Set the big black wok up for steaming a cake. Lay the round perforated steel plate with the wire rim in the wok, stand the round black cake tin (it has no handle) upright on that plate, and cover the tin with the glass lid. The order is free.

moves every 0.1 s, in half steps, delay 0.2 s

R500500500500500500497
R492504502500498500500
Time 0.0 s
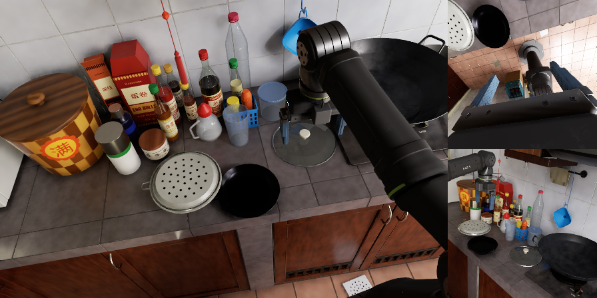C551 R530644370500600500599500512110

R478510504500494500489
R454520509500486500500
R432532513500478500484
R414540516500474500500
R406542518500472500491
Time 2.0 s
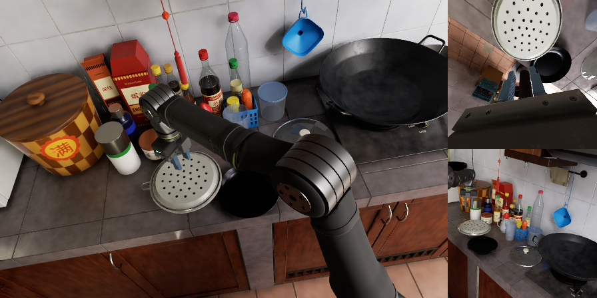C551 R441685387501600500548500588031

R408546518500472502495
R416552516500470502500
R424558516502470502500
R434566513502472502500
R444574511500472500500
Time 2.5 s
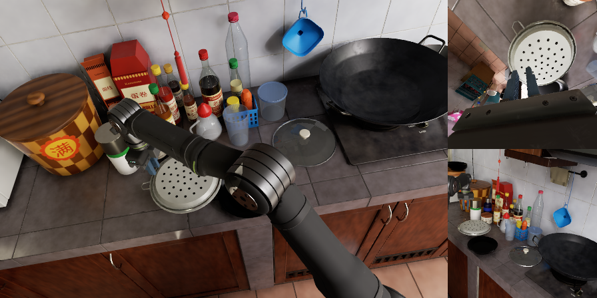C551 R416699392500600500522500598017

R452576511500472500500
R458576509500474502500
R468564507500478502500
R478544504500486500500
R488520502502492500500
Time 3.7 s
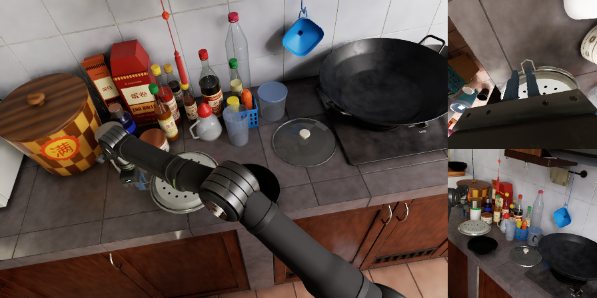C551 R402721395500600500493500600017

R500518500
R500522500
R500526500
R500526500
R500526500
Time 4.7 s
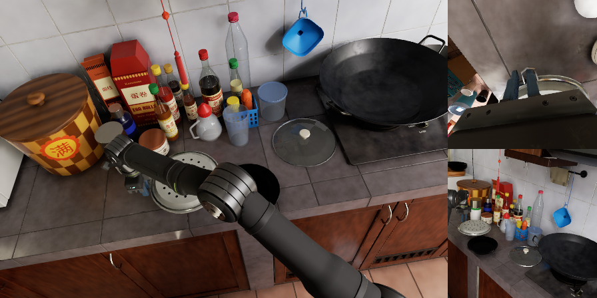C551 R402731395500600500493500600017

hold
hold
hold
hold
hold
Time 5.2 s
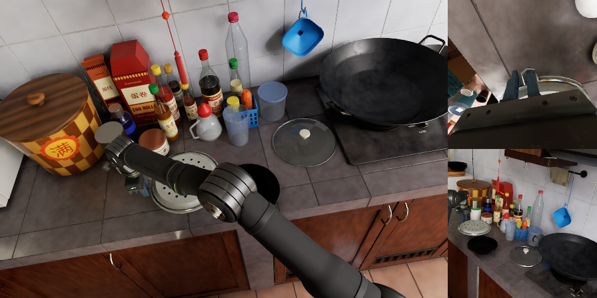C551 R402732395500600500493500600014

hold
hold
R500484500
R500466500
R502440500
R502418500
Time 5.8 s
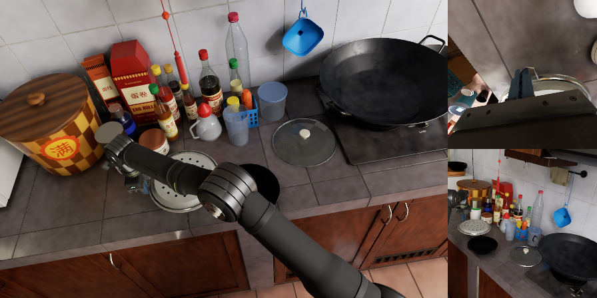C551 R402728395499600500493500600004

R506404502500500498500
R516412504
R538422509
R558436513
R580452516
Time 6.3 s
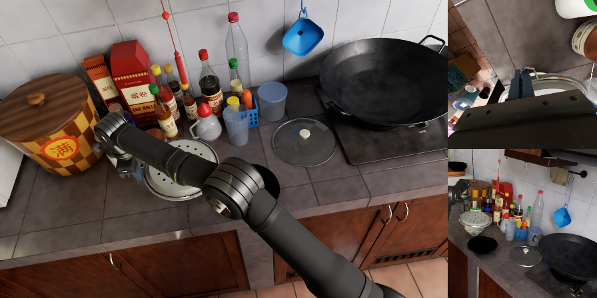C551 R406706396499600500493500600004

R594462520
R602466522
R604466522
R606466522
R607466524
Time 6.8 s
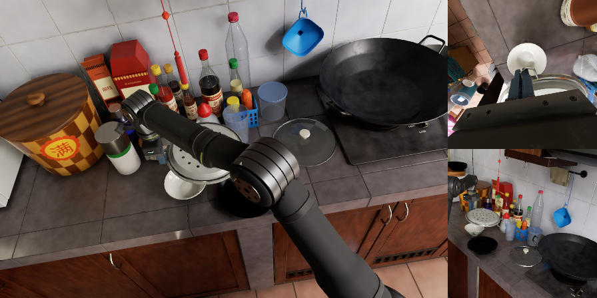C551 R432695401499600500493500600004

R604466522
R602468522
R601468524
R605468526
R603472528
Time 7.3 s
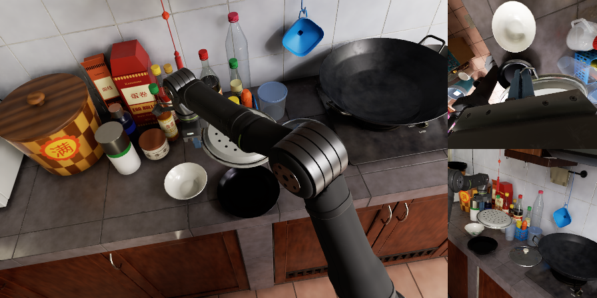C551 R460686408499600500493500600004

R603476532
R603478536
R601480538
R599486542
R599488544
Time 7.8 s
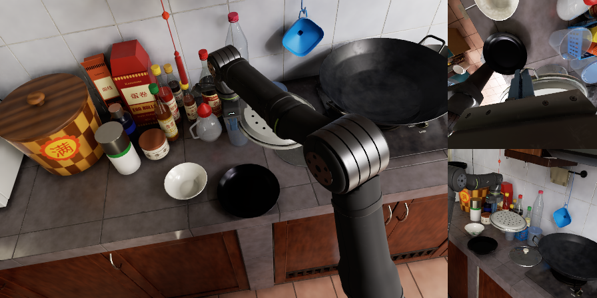C551 R488680416499600500493500600004

R595490548
R597494552
R593498552
R595498554
R597500556
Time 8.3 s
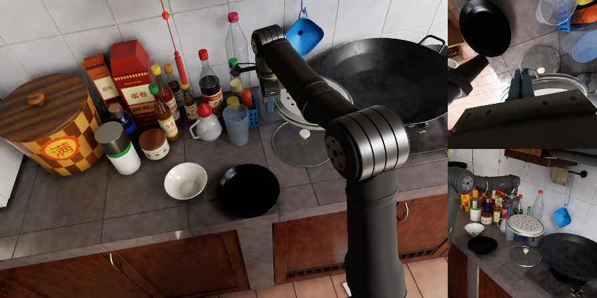C551 R515678430499600500493500600004

R597498556
R593498554
R597500556
R595500556
R595498556
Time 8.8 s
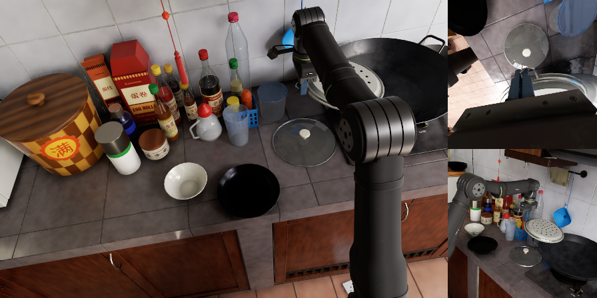C551 R542678445499600500493500600004

R593498554
R591500554
R589508552
R581518546
R569534539
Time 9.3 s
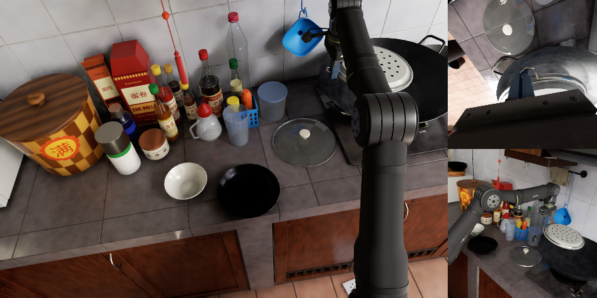C551 R568679460499600500493500600004

R557550533
R540566521
R532578515
R522584510
R518584508
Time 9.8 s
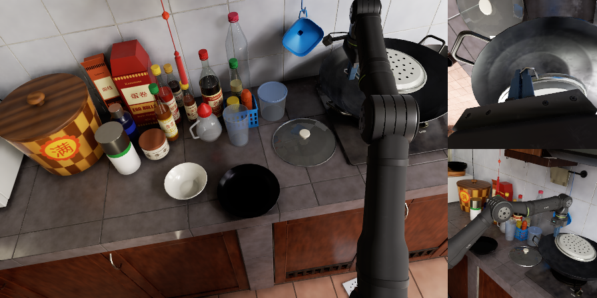C551 R582694468499600500493500600004

R512564506
R508538504
R504516502
hold
hold
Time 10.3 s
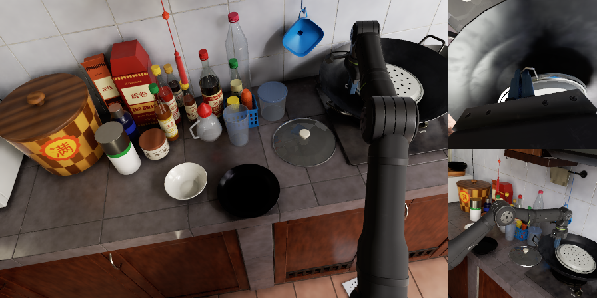C551 R585710469499600500493500600004

R500504500
R500512500
R500522500500500496500
R500528500
R500528500
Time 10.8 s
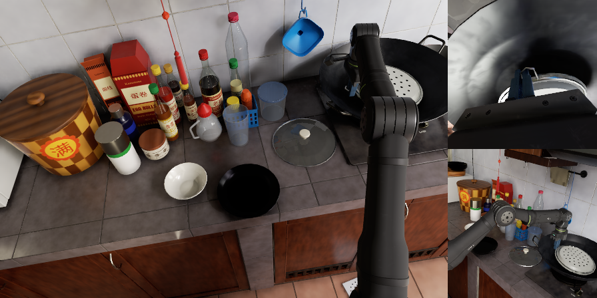C551 R585712469500600500493500600004

R500524500
R500520500500500502500
R500516500500500510500
R500512500498500516500
R498508498496500518500
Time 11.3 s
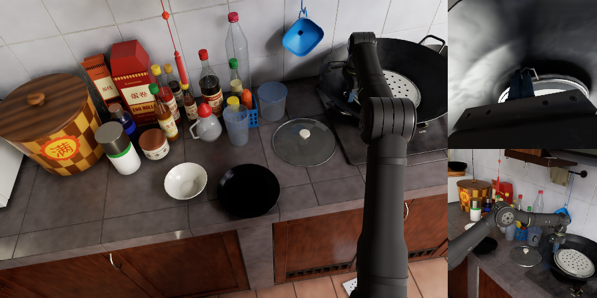C551 R585719469498600500493500600004

R498506500498500514500
R500506500498500512513
hold
hold
hold
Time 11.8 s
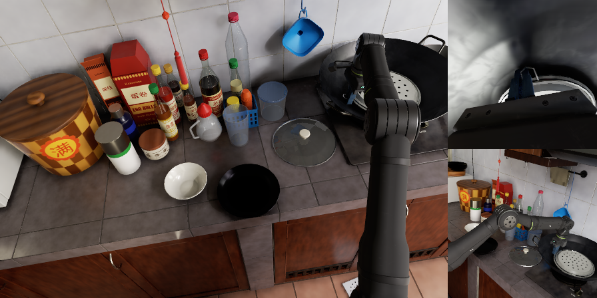C551 R584721469487599498493501600015

hold
hold
R502492500
R502482500
R504468500
R504452500502502500500
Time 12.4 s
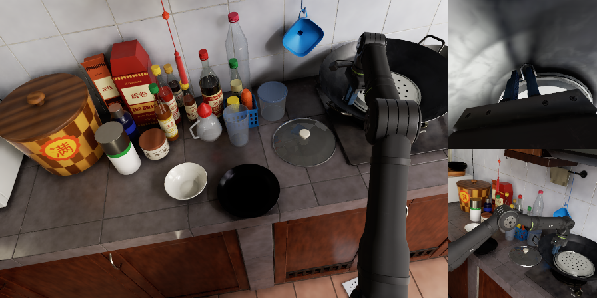C551 R585719469486599498493501600017

R498426496506506496500
R492406490508508492500
R484402484508510492500
R480412478510512492500
R467428467512512492500
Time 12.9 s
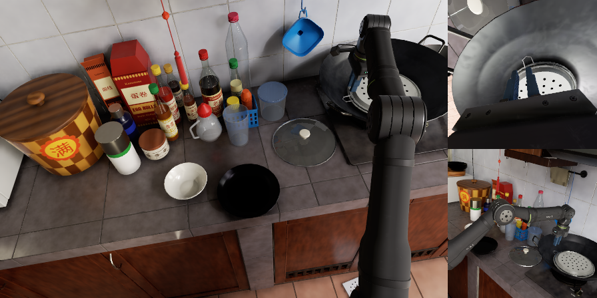C551 R583698467491599504499496600017

R457448453510510492504
R445472439510510492500
R436488427512512492506
R430496421512510494500
R428498419510510494507
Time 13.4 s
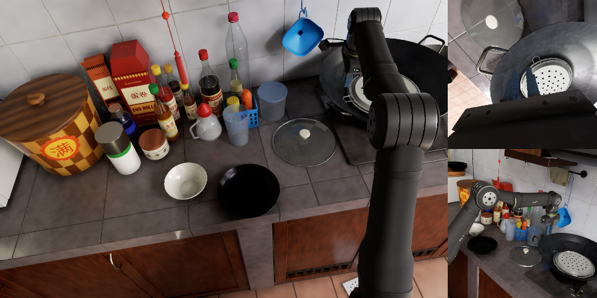C551 R570686453500599516509484598018

R428498421510510494500
R426498420512512492500
R428502421512512492500
R430506425510510494503
R428510425510510496500
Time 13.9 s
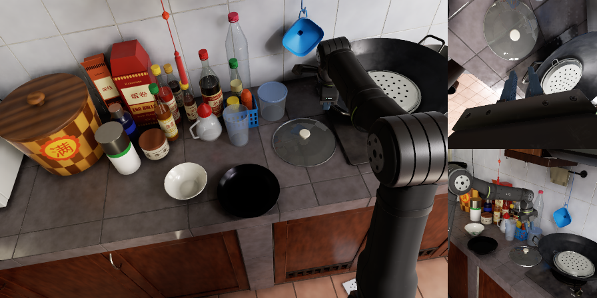C551 R550686431509596527518472594025

R426514428512510496500
R427518432512510496500
R425522432512510496500
R425526434512510496500
R423530436514510496500
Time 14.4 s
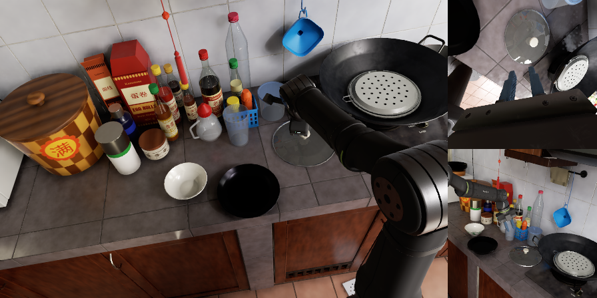C551 R530690411517592536525460588028

R423534440514508496500
R421536438514508496500
R421536438512510498500
R423536438512510498500
R423536436514510496500
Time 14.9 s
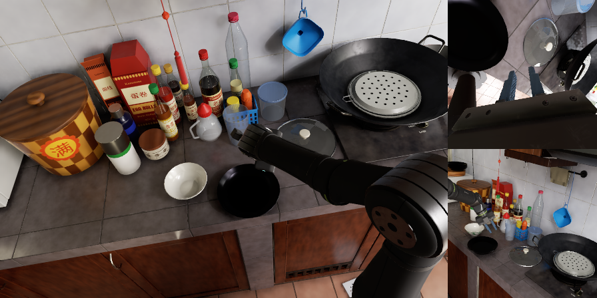C551 R508699394524585547530448580028

R421536438514510496500
R423536438512510498500
R425536438512510498500
R421536436514510496500
R421536438514508496500
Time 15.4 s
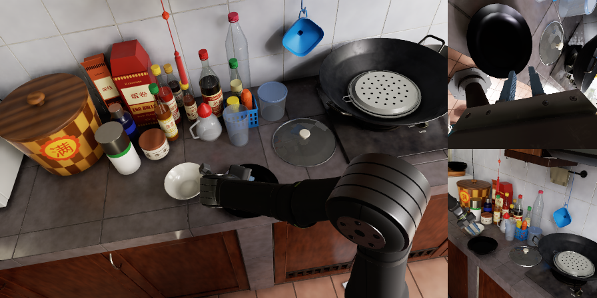C551 R487709376532577555535437569028

R429538445512508498500
R441544455510508498500
R468554481506506498500
R494558506
R508548516
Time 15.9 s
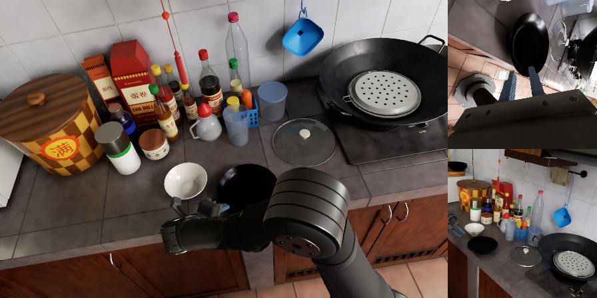C551 R470721364539570560537428559028

R508532514
R504516508
hold
R500500500502500500500
hold
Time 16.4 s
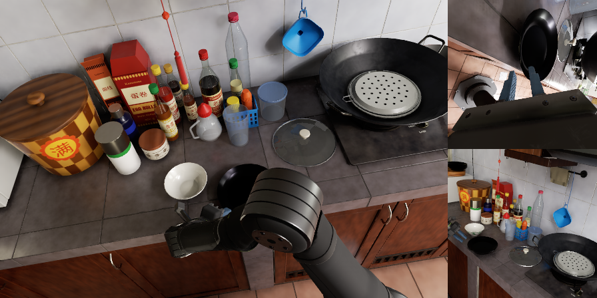C551 R471728366539570560538428559028

hold
R504508506
R510516514
R517526524
R519532528
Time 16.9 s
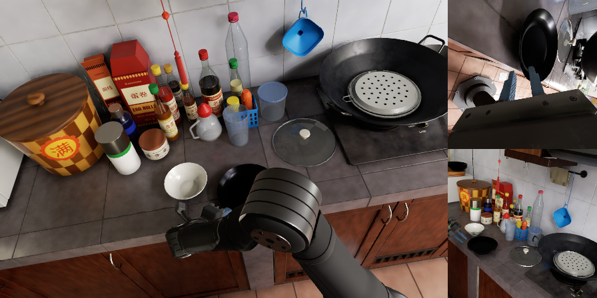C551 R473730368539569561538428558028

R519532530
R517528524
R512520518
R508514512
R504506506
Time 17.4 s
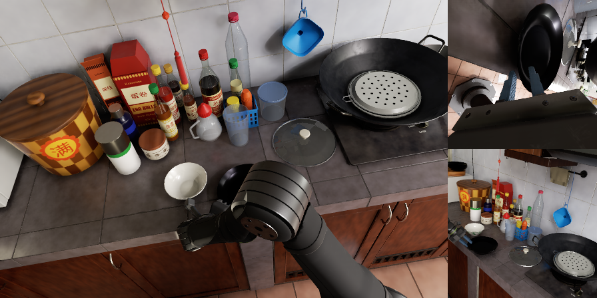C551 R477738375540569560538428558028

R500502502
hold
R500500500500500500472
hold
hold
hold
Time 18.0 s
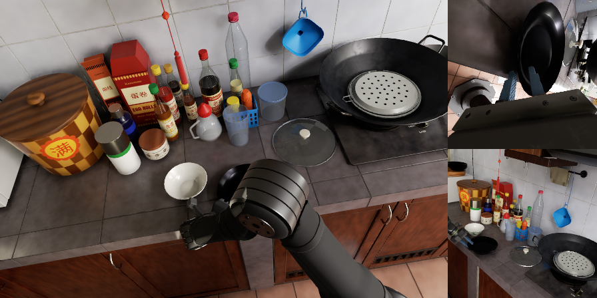C551 R478739376539569560538428558026

hold
hold
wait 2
R500490500
R500472498
R500444498
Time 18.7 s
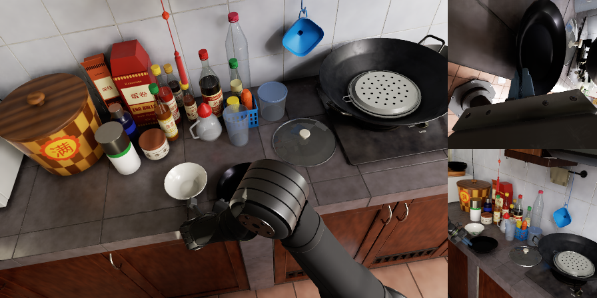C551 R478739376539569561538427557003

R502420498
R506404494
R508396492
R508396492
R512392494
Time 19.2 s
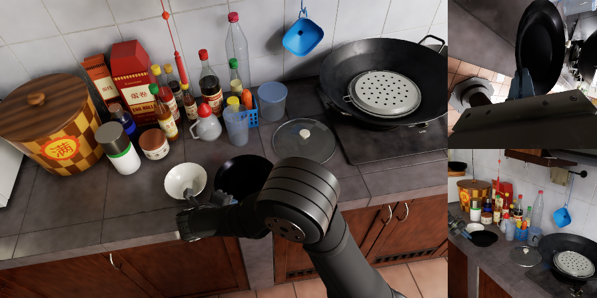C551 R478719374539570560538428559003

R518400502
R526398511
R534408521
R543420529502502500500
R555436539
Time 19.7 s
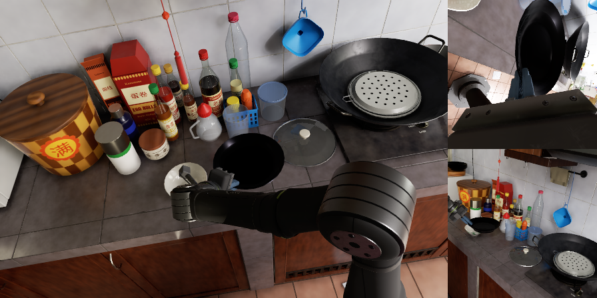C551 R484691375539570560538429559003

R567458547
R577478554504500500500
R585490558504502500500
R587496560
R587500560
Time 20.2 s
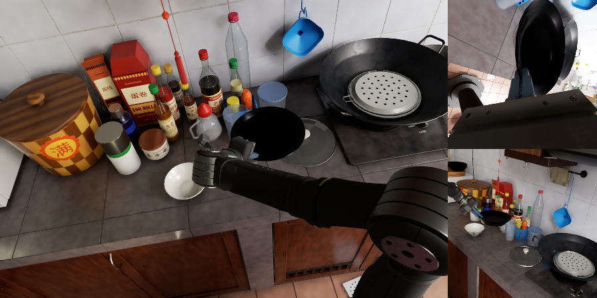C551 R501679387539570560539428558003

R587500560
R587500560504502500500
R587500560
R587500560
R589498560
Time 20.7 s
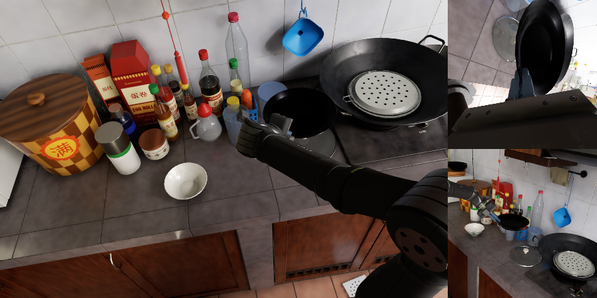C551 R525679404539569561540428557003

R587500560
R587500560504502500500
R589498562
R585498560
R587500562502502500500
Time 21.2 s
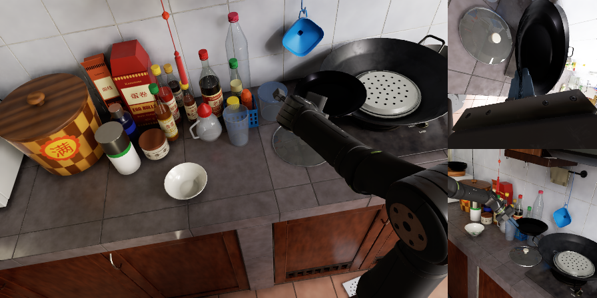C551 R550679421539569561541428556003

R585500560
R585500560
R587500562504502498500
R589500562
R587500562502502500500
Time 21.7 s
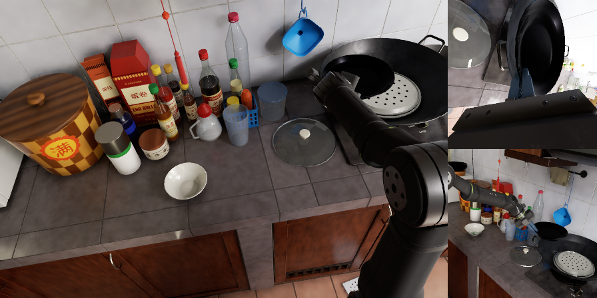C551 R574678437539569561541428555003

R585502562
R577514554
R567526549
R553546539
R541564531504500500500
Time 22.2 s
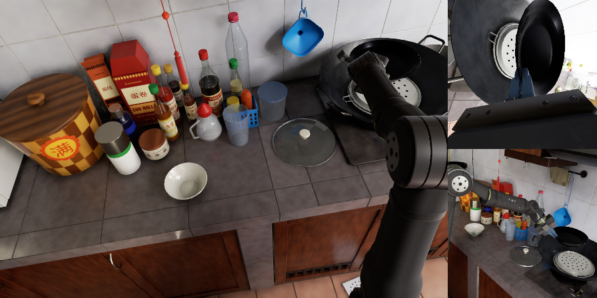C551 R597680453540569561542427554003

R528576521
R520578514
R512562510
R506536506
R502516502
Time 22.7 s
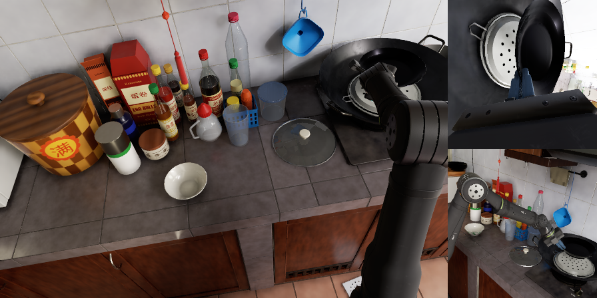C551 R606699459540568562542427553003

hold
hold
hold
R500504500
R500512500
R500524500
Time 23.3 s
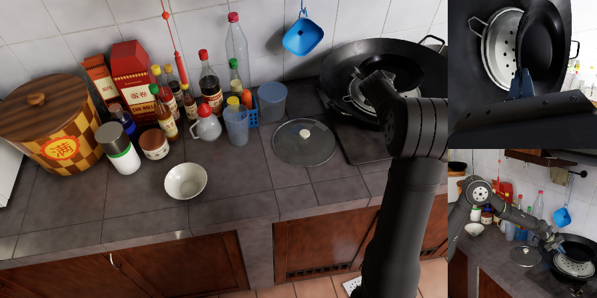C551 R607702460540568562542427553003

R500530500
R500526502
R500520500
R500514500
R500508500500500500521
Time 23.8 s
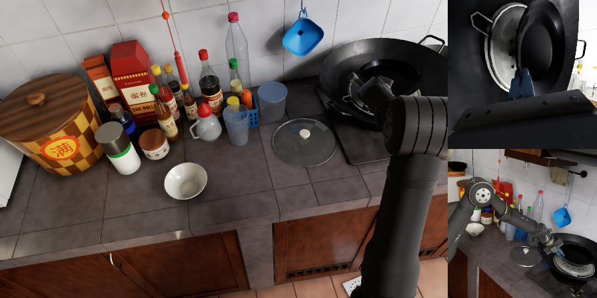C551 R607709460540568562542427553003

R500502500
hold
hold
hold
hold
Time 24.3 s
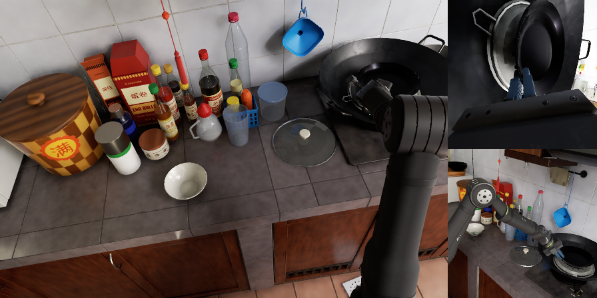C551 R607711460540568561543427554024

hold
hold
R498496496
R494490490
R488478482
R481466476500504502507
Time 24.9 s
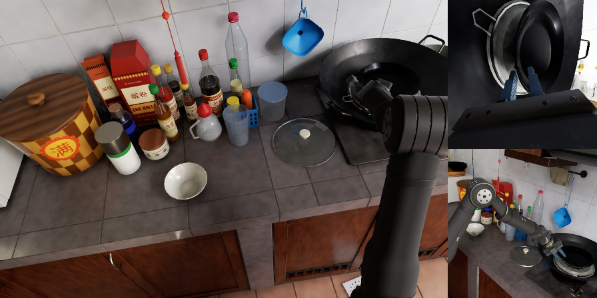C551 R606710459540568562542427553024

R474440477500514516500
R466420481503524530516
R458418483503530536500
R446426481501532536505
R431448475501534536500
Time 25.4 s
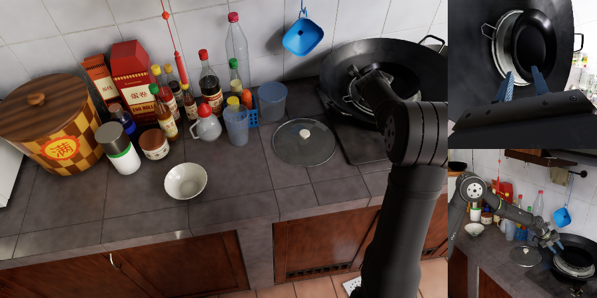C551 R599695454537573558559434546040

R417468472499536536505
R407488470499538534500
R399498466499538532505
R395504464497538532500
R395504464497538534505
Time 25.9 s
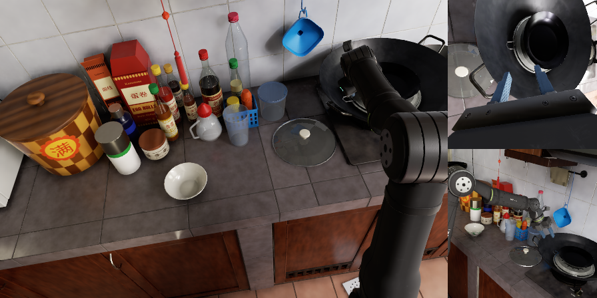C551 R578685446529584547589459519055

R397504464497538532500
R399506466497536530506
R409516474497532528500
R430528483497528524500
R448544493498522518500
